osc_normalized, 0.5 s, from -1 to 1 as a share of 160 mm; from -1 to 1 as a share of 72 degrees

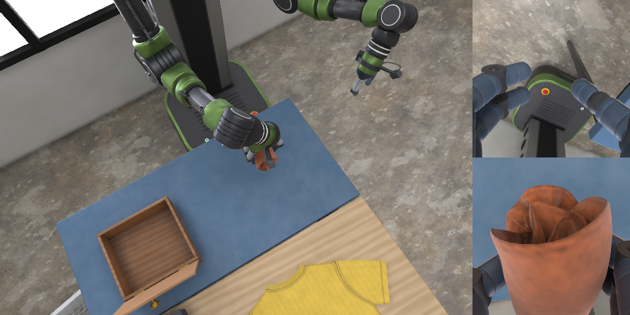R 582 -65 922, 0 0 -100, -16 -99 0, 15, tips 0 -17 145, 12 14 146, -12 15 147. L 532 303 913, 0 0 -100, 40 -92 0, 34, tips 0 26 146, 12 -25 146, -12 -25 146. Base. Camera 912 -256 1882, -35 12 -93, 47 88 -7

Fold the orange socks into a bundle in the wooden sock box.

[0.145, -0.836, 0.105, 0.001, -0.004, -0.362, 1.00, 0.000, 0.000, 0.000, 0.000, 0.000, 0.000, 0.000, 0.000, 0.000, 0.000, -0.002, 0.001, 0.000, 0.000, 0.000, 0.45, 0.000, 0.000, 0.000, 0.000, 0.000, 0.000, 0.000, 0.000, 0.000, 0.000, 0.000, 0.000]
